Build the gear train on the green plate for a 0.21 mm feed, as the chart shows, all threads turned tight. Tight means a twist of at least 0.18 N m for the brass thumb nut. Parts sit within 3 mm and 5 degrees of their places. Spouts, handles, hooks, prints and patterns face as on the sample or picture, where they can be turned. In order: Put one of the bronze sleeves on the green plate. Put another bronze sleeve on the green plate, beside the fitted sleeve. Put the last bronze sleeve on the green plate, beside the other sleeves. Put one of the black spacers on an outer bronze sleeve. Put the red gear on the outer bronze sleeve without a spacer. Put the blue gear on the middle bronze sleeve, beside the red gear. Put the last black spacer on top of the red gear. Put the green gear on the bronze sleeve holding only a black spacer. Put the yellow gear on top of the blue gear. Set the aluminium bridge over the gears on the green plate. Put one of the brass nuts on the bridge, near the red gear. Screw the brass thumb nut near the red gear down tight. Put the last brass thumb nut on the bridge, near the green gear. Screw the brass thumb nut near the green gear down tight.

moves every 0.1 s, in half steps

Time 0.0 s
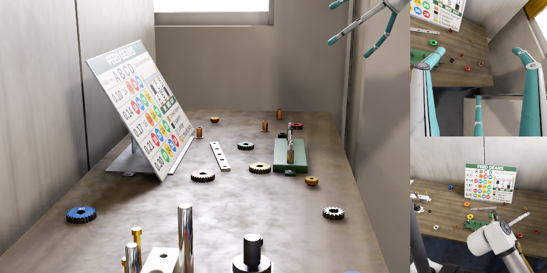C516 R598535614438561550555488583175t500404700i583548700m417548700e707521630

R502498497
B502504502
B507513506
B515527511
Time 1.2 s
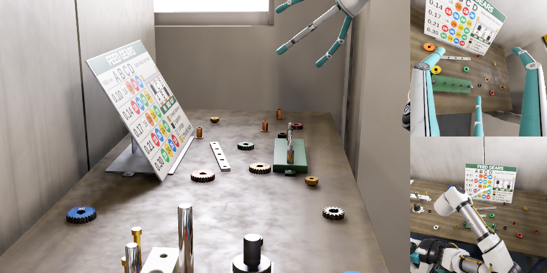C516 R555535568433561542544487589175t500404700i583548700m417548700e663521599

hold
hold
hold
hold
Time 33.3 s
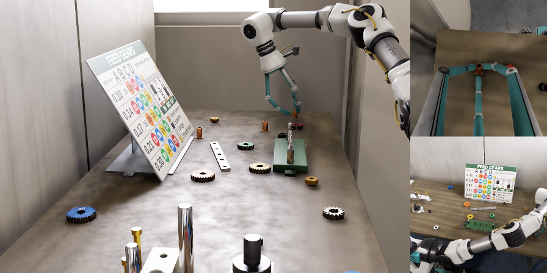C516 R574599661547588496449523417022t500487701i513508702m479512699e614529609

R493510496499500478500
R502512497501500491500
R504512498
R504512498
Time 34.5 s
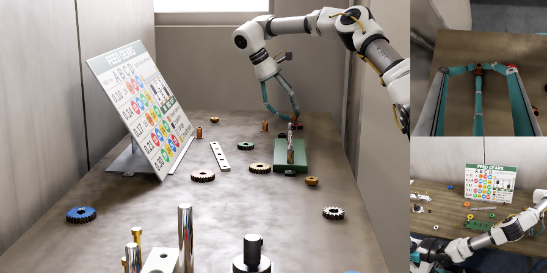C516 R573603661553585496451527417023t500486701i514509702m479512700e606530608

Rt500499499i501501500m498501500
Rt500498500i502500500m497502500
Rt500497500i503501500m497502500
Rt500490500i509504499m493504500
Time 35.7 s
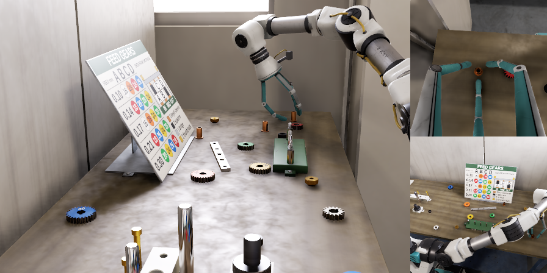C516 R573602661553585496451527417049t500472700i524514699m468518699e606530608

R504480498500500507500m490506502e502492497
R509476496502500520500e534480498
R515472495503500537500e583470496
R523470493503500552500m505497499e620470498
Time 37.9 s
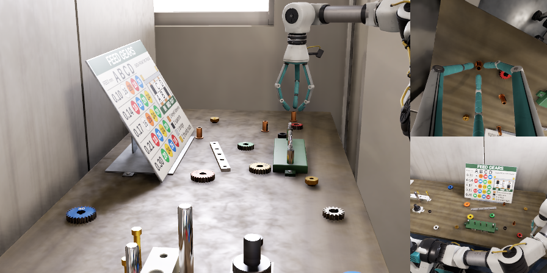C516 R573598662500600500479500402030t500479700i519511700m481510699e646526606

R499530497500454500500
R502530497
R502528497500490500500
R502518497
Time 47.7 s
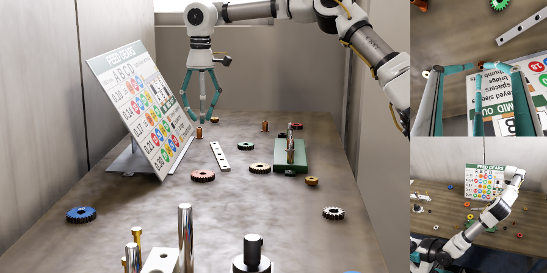C516 R498594616500600500418500443028t500480699i518510700m482510699e587517592

hold
R504496498
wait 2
R504506498
R502516497
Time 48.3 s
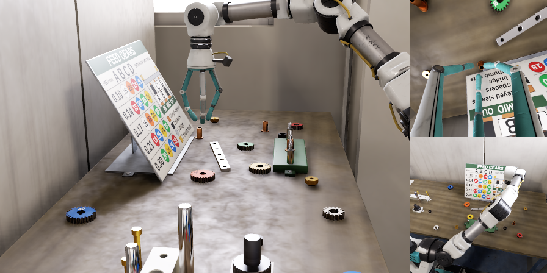C516 R499595617500600500418500443028t500480699i518510700m482510699e587517593

R502528497
R502532497
R504528498
R504520498
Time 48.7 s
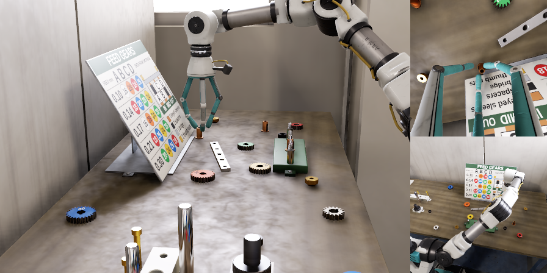C516 R499601617500600500418500443028t500480699i518510700m482510699e587518594

hold
R501502498
hold
hold
hold
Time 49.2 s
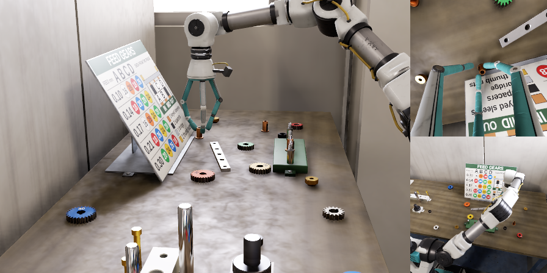C516 R499602617500600500418500443028t500480699i518510700m482510699e587519594

hold
Ri497498501m503498501
hold
hold
Ri496498500m503498501
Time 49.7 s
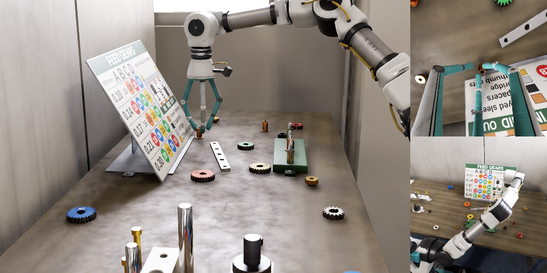C516 R499602617500600500418500443023t500480699i515509701m485508700e587519594

Ri495497499m504498500
Rm504498500
Ri495497499m506497499
Ri495498499
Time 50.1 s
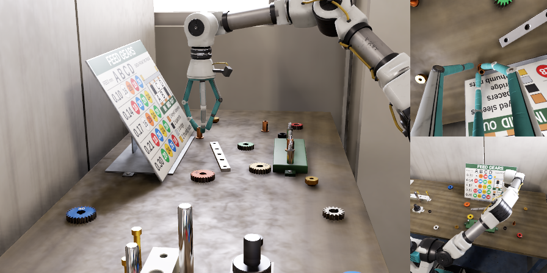C516 R499602617500600500418500443020t500480699i513506701m487506701e587519594

Ri494499500
Ri493501499
Ri491501498
Ri490501497
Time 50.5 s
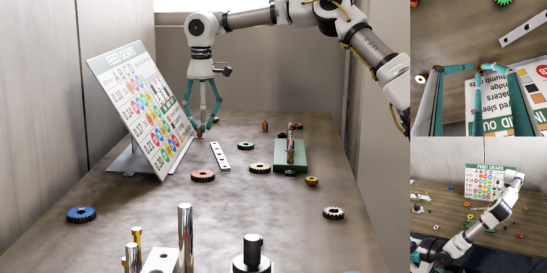C516 R499602617500600500418500443019t500480699i511507701m487506701e587519594

R502498497
hold
hold
hold
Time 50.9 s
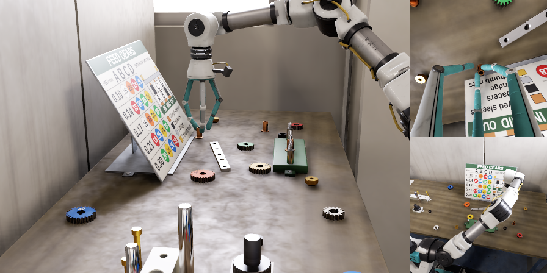C516 R499602617500600500418500443019t500480699i510508701m486505701e587519594

R502498497
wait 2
R505496496
R510494495
R519494493e510508511
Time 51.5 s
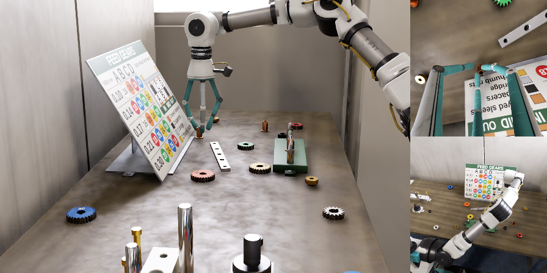C516 R499602616500600500418500443019t500480699i510508701m486505702e587519594

R524494492
R527496491
R525496490
R523500491
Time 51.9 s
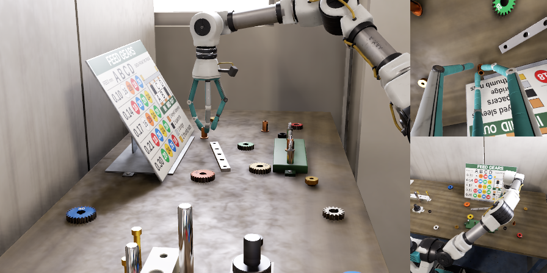C516 R503601615500600500418500443019t500480699i510508701m486505702e592518596

R517502492
hold
R507500497
R504498498
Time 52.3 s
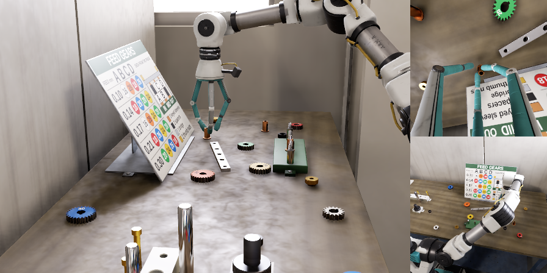C516 R505602615500600500418500443020t500480699i509508701m485505702e594517596

hold
hold
Ri497496499m505499499
R502500497i499499500m502500500
Ri500501500m499500500
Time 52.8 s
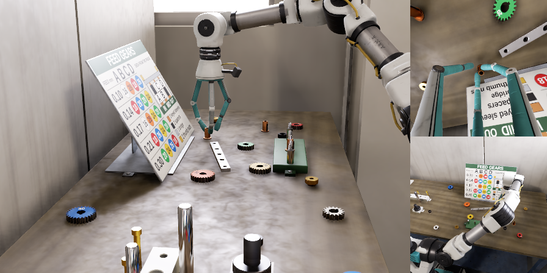C516 R505602615500600500418500443020t500480699i511507701m485505702e594518596

R504496498t500498500i500502500m499501500
R502486497t500497500i501502500m498502500
R502476497t500497500i502502500m498502500
R502468497t500494500i506503499m495504499
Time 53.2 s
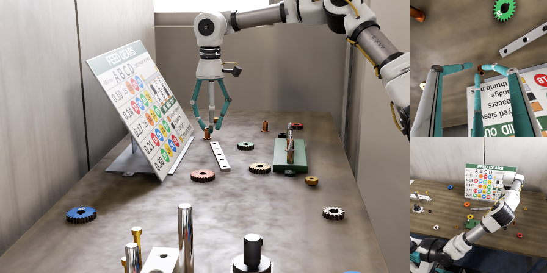C516 R505601615500600500418500443025t500477699i512509701m483506702e594517596

R501468498t500496500i509504499m494505498
R501478498t500499500i507502499m497504498
Rt500502500
R502494497t500504501m501501500
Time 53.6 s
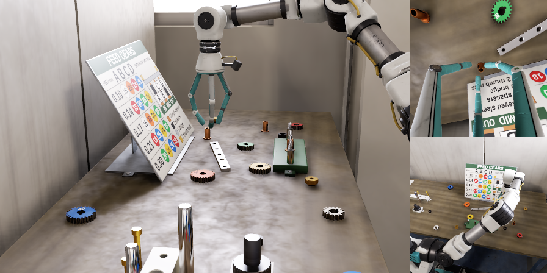C516 R505597615500600500418500443036t500474699i520512700m479511700e594516595

Rt500503500
Rm501500500
hold
Ri500499500
R501490498500498500500t500502500i496497499m505498499
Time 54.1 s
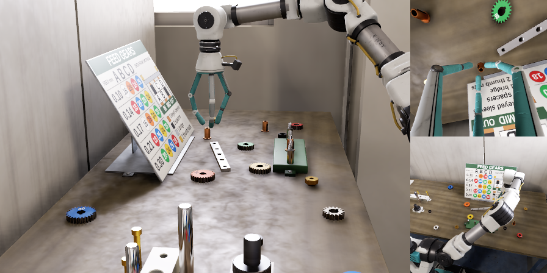C516 R505597615500600500418500443033t500477699i520512700m479511700e594516595

R501478498500492500500t500507498i491494497m510495497
R500464496500474500500t500501500i500499500m501500500
R499458494500446500500t500498501i503502501m497502501
R497460493500414500500
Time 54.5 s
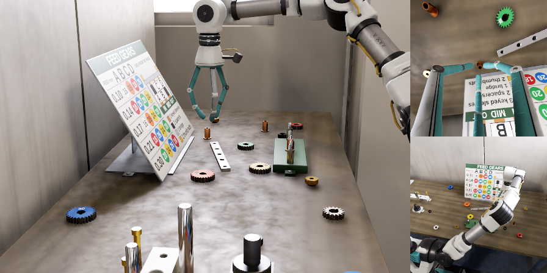C516 R504591614500600500430500428029t500479699i518510699m482511699e594515595

R495472492500390500500
R495490492500384500500
R495506492500390500500
R497520493502412501500e491528518
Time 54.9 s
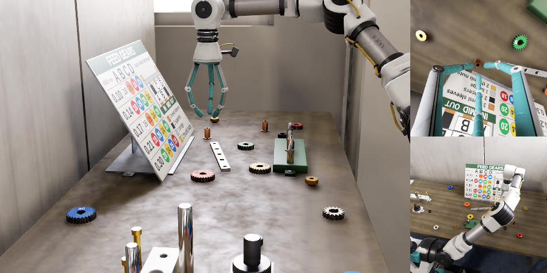C516 R503590614500600499489499401031t500478700i519511699m481511700e593517596

R499528494502444501500e491528518
R502526497500472500500
R502514497500490500500
R502504497
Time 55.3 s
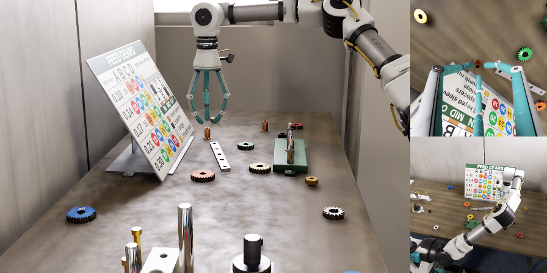C516 R503595613500600500508500400031t500478700i519511699m481511700e593520598

hold
hold
hold
R501506498500490500500
R500518500500480500500
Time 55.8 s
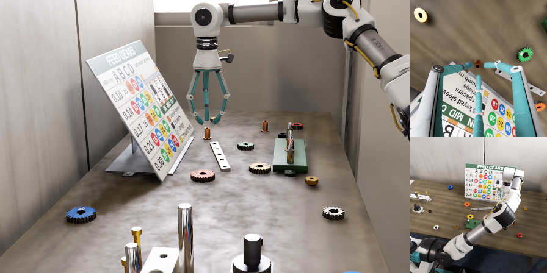C516 R503595613500600500510500401031t500478700i519511699m481511700e593521598

R500534500500464500500
R498542499500456500500
R499544497502464501500
R501538498502478501500
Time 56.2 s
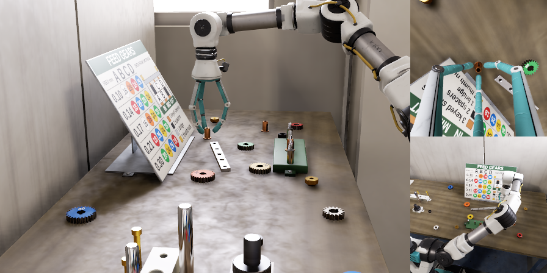C516 R502603614500600500532500405031t500478700i519511699m481511700e592524600

R503524499
R503510499
hold
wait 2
Rt500506500i496497500m504497500
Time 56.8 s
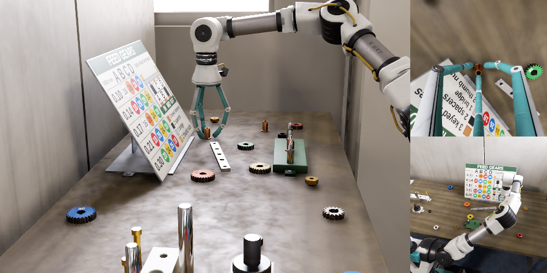C516 R502605614500600500534500406031t500478700i519511699m481511700e592525601

R502496497
Rt500506500i496497500m504497500
Rt500506500i496498500m505498500
Rt500506500i496498500m505498500
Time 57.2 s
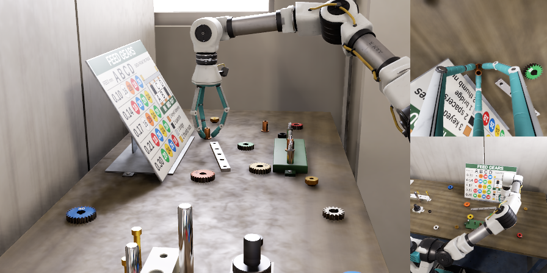C516 R502605614500600500534500406018t500486700i514508700m486508700e592525601

Rt500506500i496498500m505498500
Rt500501500i499500500m500499500
Rt500504498i494497498m506496498
Rt500508496i489493495m511493495
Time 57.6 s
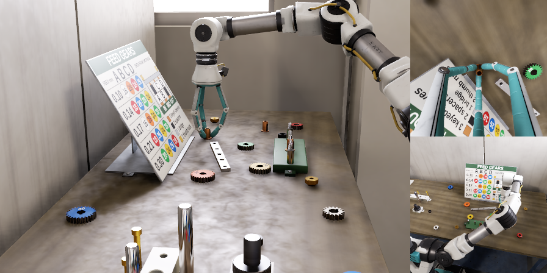C516 R502605614500600500534500406014t500489700i512507700m488507700e592525601

Rt500512495i485491493m515491493
R502490497i486492494
R502476497t500510497
R508452491504502505500
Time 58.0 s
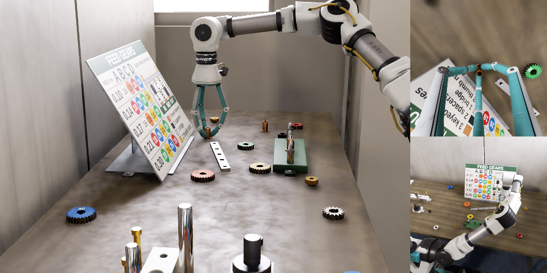C516 R502604614500600500534500406011t500490699i512506699m489506699e592524600

R517430480510508514500
R538420462516516527500e589476516
R559420440520526539500e632482527
R575430419521534546500e648492527
